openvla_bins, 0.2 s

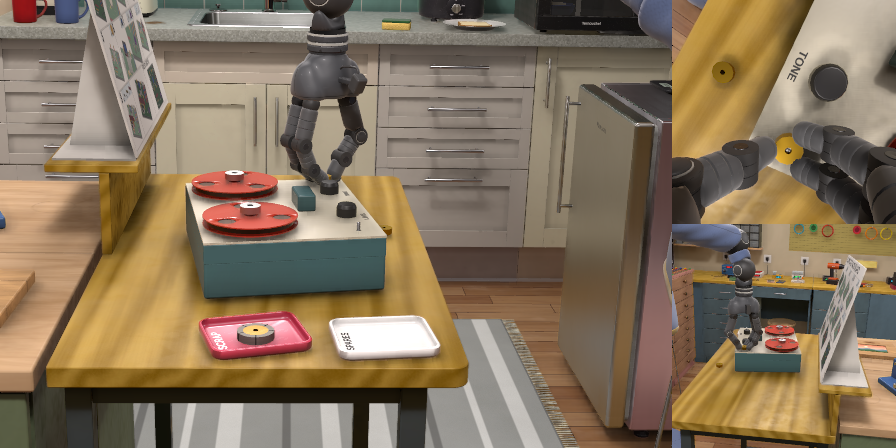R -16 -83 1689, -2 96 29, -83 15 -54, 11, tips 0 -17 176, 15 16 177, -15 16 177. Base. Camera 512, 2 -96 -29

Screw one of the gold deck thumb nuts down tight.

128 128 128 127 170 140 0 128 128 128 128 129 128 128 128 128 128 128 128
